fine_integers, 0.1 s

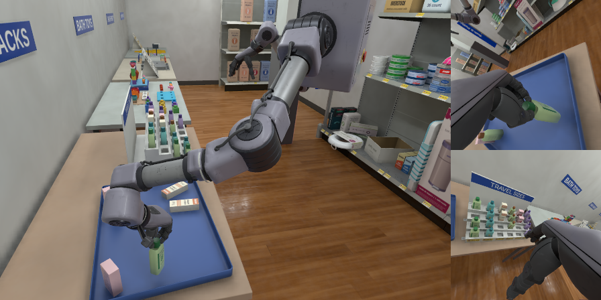R 433 -248 468, 0 0 -100, 100 0 0, 96, tips 15 -12 123, 26 105 124, 5 106 125, -16 106 122, -40 102 103. L 293 567 156, 24 -3 -97, 16 99 1, 14, tips 15 -32 124, 22 -62 125, 5 -61 125, -11 -40 60, -27 -38 55. Base. Camera -146 1003 742, 42 -79 -44, -88 -48 3
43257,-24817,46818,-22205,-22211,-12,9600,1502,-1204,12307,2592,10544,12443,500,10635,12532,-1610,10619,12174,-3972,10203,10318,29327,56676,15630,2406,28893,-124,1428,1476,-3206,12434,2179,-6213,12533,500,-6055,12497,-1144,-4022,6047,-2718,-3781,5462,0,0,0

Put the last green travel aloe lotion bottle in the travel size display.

43259,-24819,46806,-22211,-22212,-1,9600,1499,-1201,12307,2592,10539,12445,500,10631,12533,-1610,10615,12175,-3972,10200,10320,31412,52469,18229,1762,28969,-166,0,1578,-4356,12046,2084,-5667,12350,500,-5507,12249,-1144,-4122,5747,-2717,-3884,5318,11,-7,-1
